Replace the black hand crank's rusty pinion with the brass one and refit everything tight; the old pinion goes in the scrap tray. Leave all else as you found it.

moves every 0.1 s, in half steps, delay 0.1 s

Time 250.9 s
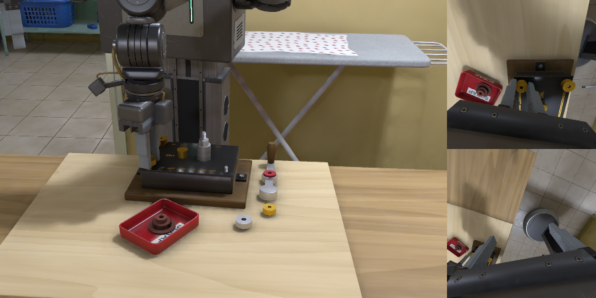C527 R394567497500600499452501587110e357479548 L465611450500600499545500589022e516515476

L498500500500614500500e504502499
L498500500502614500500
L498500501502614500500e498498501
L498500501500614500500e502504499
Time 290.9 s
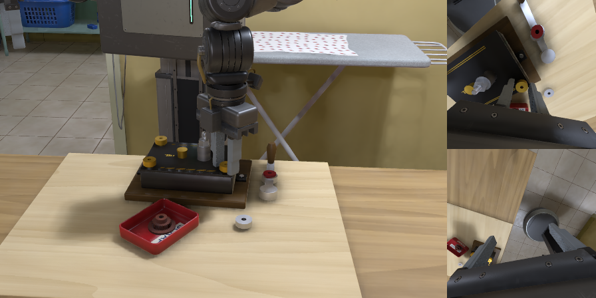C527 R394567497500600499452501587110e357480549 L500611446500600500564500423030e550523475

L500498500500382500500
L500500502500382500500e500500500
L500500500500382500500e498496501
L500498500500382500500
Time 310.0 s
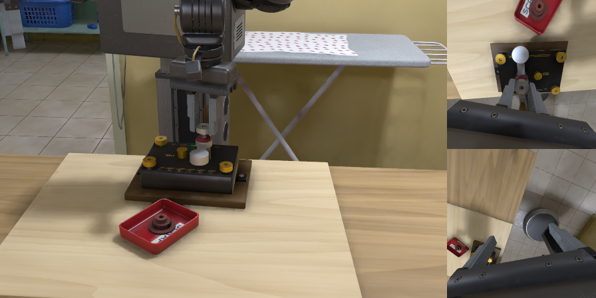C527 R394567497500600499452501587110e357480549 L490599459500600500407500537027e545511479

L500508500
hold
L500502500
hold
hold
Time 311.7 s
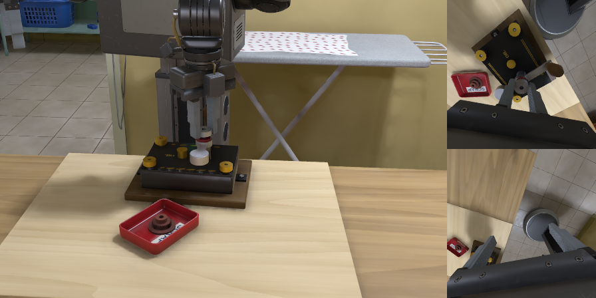C527 R394567497500600499452501587110e357480549 L490600459500600500586500551027e542504481

L500500500500618502500
L500500500500620500500e500504498
L500500500500618500500
L500500500500618502500
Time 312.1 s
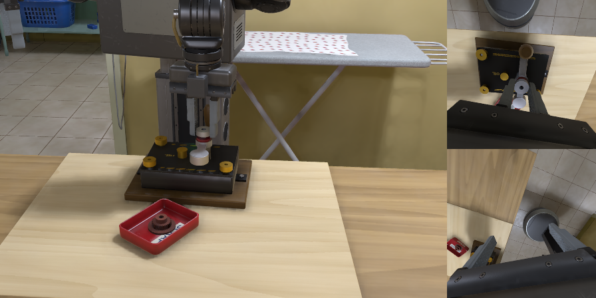C527 R394567497500600499452501587110e357480549 L490600459500600500594500466027e542505481

L500500500500620500500e502502499
L500500500500618500500
L500500500500618500500
L500500500500620500500e502504499
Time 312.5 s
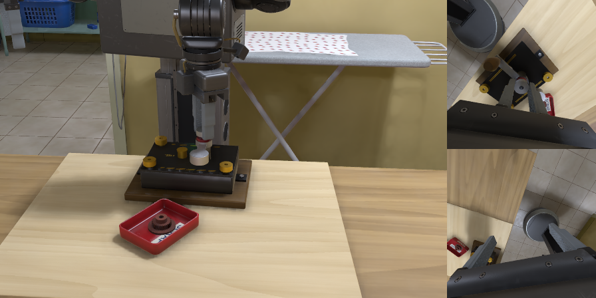C527 R394567497500600499452501587110e357480549 L490600459500600500533500406027e542505481

L500500500500620500500
L500500500500618500500
L500500500500620500500e500504498
L500500500500620500500
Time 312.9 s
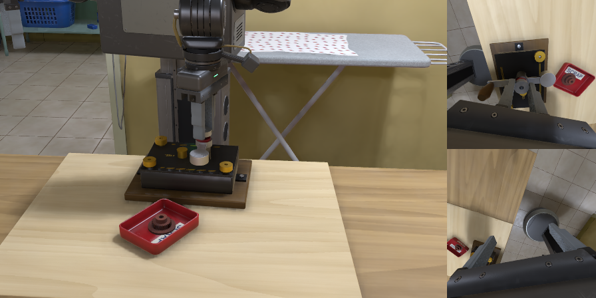C527 R394567497500600499452501587110e357480549 L490600459500600500448500414027e542504481

L500500500502620500500
L500500500500612500510
L500500500500570500508
L500500500500526500500
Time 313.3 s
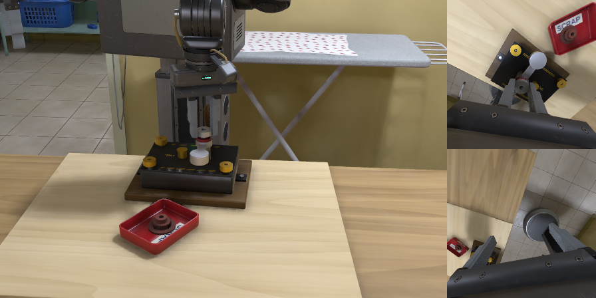C527 R394567497500600499452501587110e357480549 L490600459500600500402500480031e542504482

hold
L502500500500492500500
L500500500500452500500
L500498502500410500500
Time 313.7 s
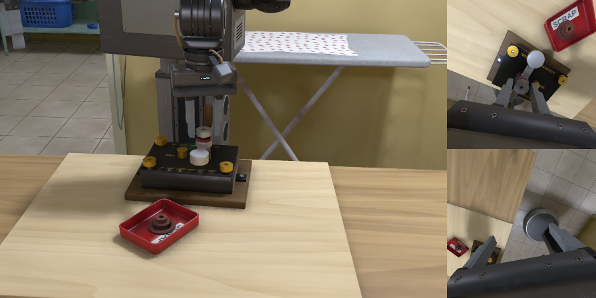C527 R394567497500600499452501587110e357480549 L490600459500600500402500479035e542503482

L500498500500390500500e503510495
L500500500500386500500
L500500500500386500500
L500500500500386500500
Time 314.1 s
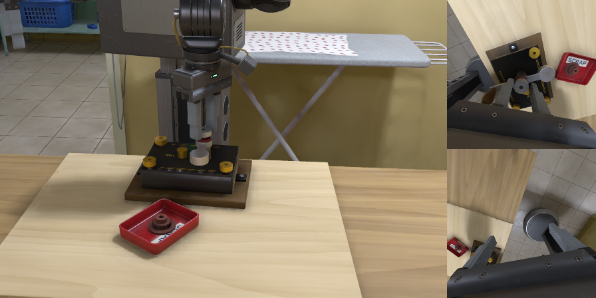C527 R394567497500600499452501587110e357479549 L490600459500600500448500415035e543506481

L500500500500386500500e505512495
L500500500500386500500
L500500500500386500500
L500500500500386500500
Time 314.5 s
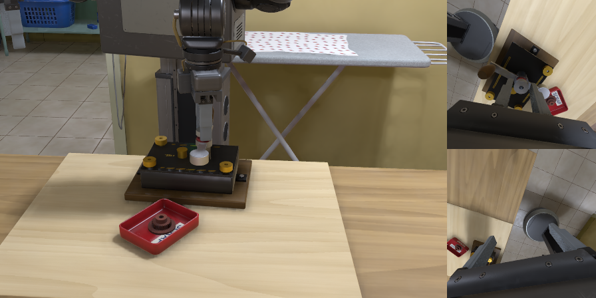C527 R394567497500600499452501587110e357480549 L490600459500600500529500404035e544509479

L500500500500386500500e503510497
L500500500500386500500
L500498502500386500500e495492503
L500500502500386500500
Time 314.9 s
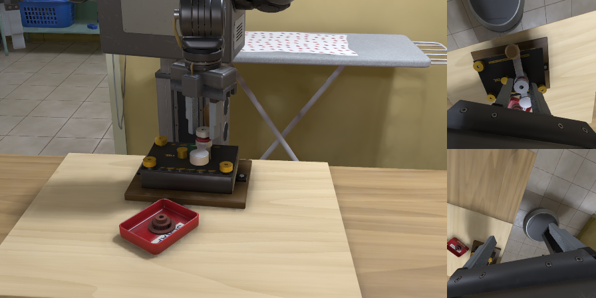C527 R394567497500600499452501587110e357480549 L490600459500600500591500459035e545512478

L500498502500386500500e502504499
L500500500500384500500e500498500
L500500498500388500500e497490503
L500500500500386500500
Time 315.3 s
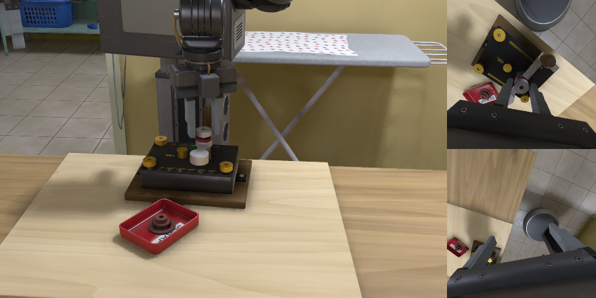C527 R394567497500600499452501587110e357479549 L490600459500600500591500542035e545511478

L500500502500386500500
L500500500500386500500e498496501
L502500500500386500500e495488505
L500498500500386500500
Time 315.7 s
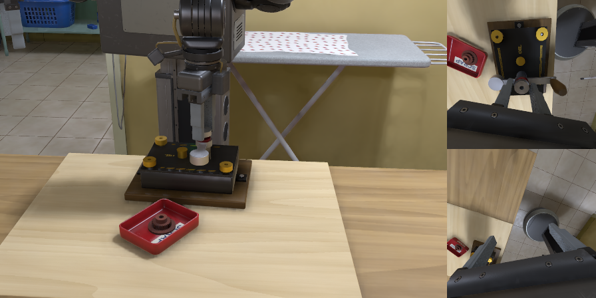C527 R394567497500600499452501587110e357480549 L490600459500600500529500596035e545512478

L500500502500386500500e503508497
L500500500502386500500e498494501
L500500500502384500500
L500500500500384500500e500506498
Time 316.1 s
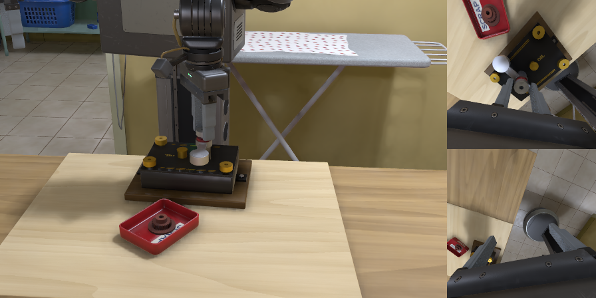C527 R394567497500600499452501587110e357479549 L490600459500600500447500585035e545511478

L502500500500388500500
L500498500500394500465
L500500500500432500500
L500502500500474500500
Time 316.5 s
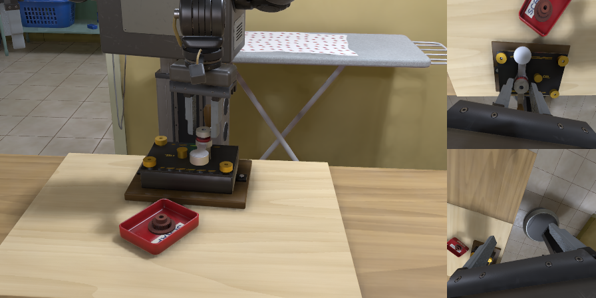C527 R394567497500600499452501587110e357480549 L490600459500600500404500530034e546513478

hold
hold
hold
L500500500500548500500e495488505
L500502500500596500500
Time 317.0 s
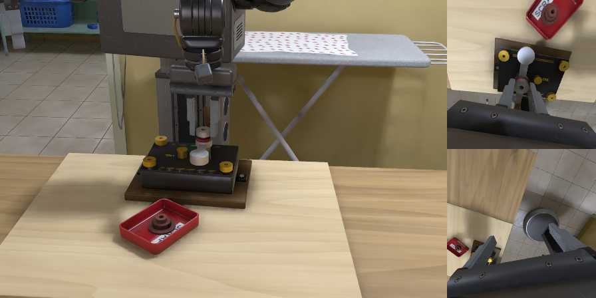C527 R394567497500600499452501587110e357480549 L490600459500600500402500518028e546514477

L500502500500614500500
L500502500500614500500e495484505
L500502500500614500500
L500502500500612500500
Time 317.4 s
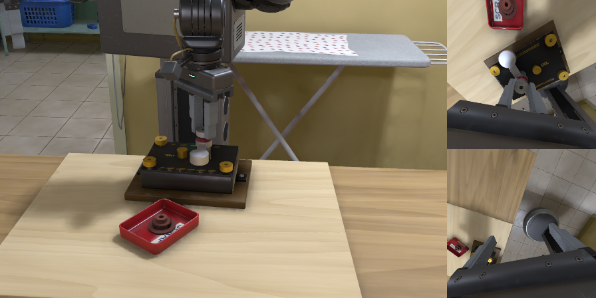C527 R394567497500600499452501587110e357480549 L490600459500600500442500582028e545511479

L500500500500614500500e494486507
L500500500500614500500
L500500500500616500500
L500500500500616500500e492484506
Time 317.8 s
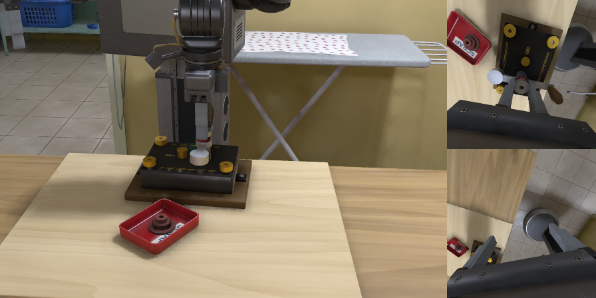C527 R394567497500600499452501587110e357480549 L490600459500600500522500598028e544508480

L500500500500614500500
L500500500500612500500
L500500500500614500500e500500500
L500500500500614500500
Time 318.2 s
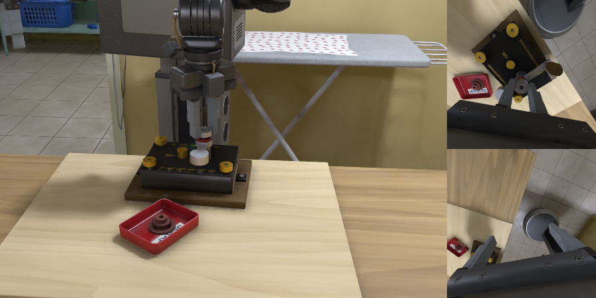C527 R394567497500600499452501587110e357480549 L490600459500600500588500548028e542505481

L500500500500614500500
L500500500500614500500e500498500
L500500500500614500500
L500500500500614500500
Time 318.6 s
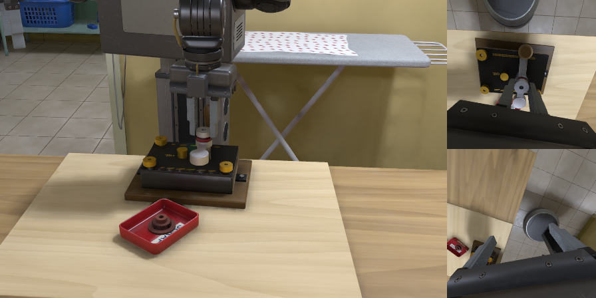C527 R394567497500600499452501587110e357479549 L490600459500600500594500465028e542505481

L500500500500614500500e500502500
L500500500500612500500e505510497
L500500500500614500500
L500500500500614500500
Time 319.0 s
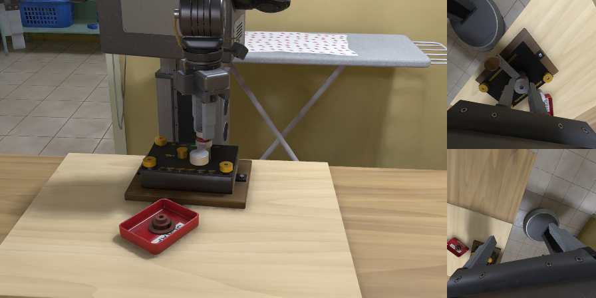C527 R394567497500600499452501587110e357480549 L490600459500600500536500407028e542505481

L500500500500614500500e500502498
L500500500500614500500
L500500500500614500500
L500500500500614500500
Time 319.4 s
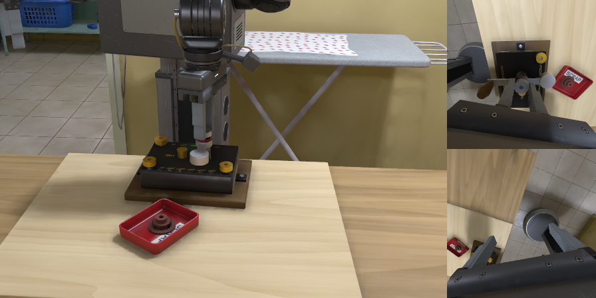C527 R394567497500600499452501587110e357479549 L490600459500600500454500411028e542505481

L500500500500614500500
L500500500500608500510
L500500502500566500507
L500500502500524500500
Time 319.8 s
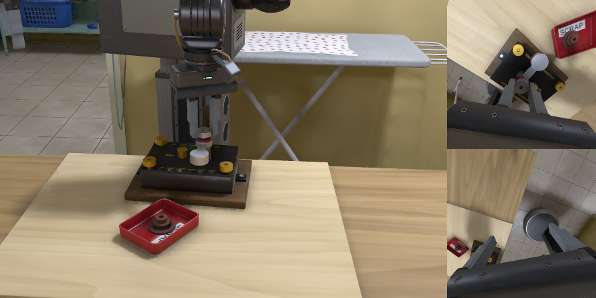C527 R394567497500600499452501587110e357480549 L490600459500600500406500465028e541502482

L500500500
L500500500500492500500
L500500500500452500500
L500500500500410500500e505508497
